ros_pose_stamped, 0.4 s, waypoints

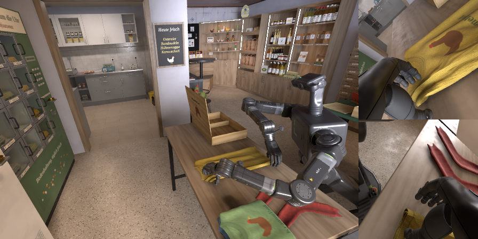R 262 99 830, 5 -12 -99, -46 88 -13, 58, tips 15 10 125, 21 83 126, 4 83 126, -13 84 121, -28 86 109. L 621 317 830, 8 -12 -99, -53 84 -14, 58, tips 15 -10 124, 21 -84 126, 4 -83 125, -13 -84 121, -27 -86 110. Base. Camera 596 1067 1543, 24 -88 -42, -97 -24 -6
right_pose: {position: {x: 0.2619, y: 0.0986, z: 0.8302}, orientation: {x: -0.237, y: 0.969, z: -0.066, w: 0.011}}
right_gripper: {position: 0.0581}
right_thumb: {thumb_x: 0.0149, thumb_y: 0.0101, thumb_z: 0.1245}
right_index: {index_x: 0.0213, index_y: 0.0831, index_z: 0.1257}
right_middle: {middle_x: 0.0040, middle_y: 0.0834, middle_z: 0.1256}
right_ring: {ring_x: -0.0127, ring_y: 0.0836, ring_z: 0.1214}
right_little: {little_x: -0.0279, little_y: 0.0859, little_z: 0.1088}
left_pose: {position: {x: 0.6205, y: 0.3172, z: 0.8300}, orientation: {x: -0.279, y: 0.958, z: -0.068, w: 0.021}}
left_gripper: {position: 0.0583}
left_thumb: {thumb_x: 0.0148, thumb_y: -0.0100, thumb_z: 0.1244}
left_index: {index_x: 0.0210, index_y: -0.0836, index_z: 0.1256}
left_middle: {middle_x: 0.0040, middle_y: -0.0831, middle_z: 0.1251}
left_ring: {ring_x: -0.0126, ring_y: -0.0838, ring_z: 0.1214}
left_little: {little_x: -0.0274, little_y: -0.0856, little_z: 0.1096}
base: {forward: 0.0000, left: 0.0000, turn_left: 0.000}

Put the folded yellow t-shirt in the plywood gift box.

right_pose: {position: {x: 0.2553, y: 0.1109, z: 0.8321}, orientation: {x: -0.237, y: 0.969, z: -0.066, w: 0.011}}
right_gripper: {position: 0.0585}
right_thumb: {thumb_x: 0.0150, thumb_y: 0.0098, thumb_z: 0.1245}
right_index: {index_x: 0.0211, index_y: 0.0827, index_z: 0.1258}
right_middle: {middle_x: 0.0040, middle_y: 0.0836, middle_z: 0.1256}
right_ring: {ring_x: -0.0127, ring_y: 0.0840, ring_z: 0.1213}
right_little: {little_x: -0.0274, little_y: 0.0856, little_z: 0.1091}
left_pose: {position: {x: 0.6120, y: 0.3314, z: 0.8322}, orientation: {x: -0.279, y: 0.958, z: -0.068, w: 0.021}}
left_gripper: {position: 0.0580}
left_thumb: {thumb_x: 0.0147, thumb_y: -0.0097, thumb_z: 0.1243}
left_index: {index_x: 0.0211, index_y: -0.0838, index_z: 0.1255}
left_middle: {middle_x: 0.0038, middle_y: -0.0830, middle_z: 0.1249}
left_ring: {ring_x: -0.0129, ring_y: -0.0842, ring_z: 0.1217}
left_little: {little_x: -0.0279, little_y: -0.0857, little_z: 0.1097}
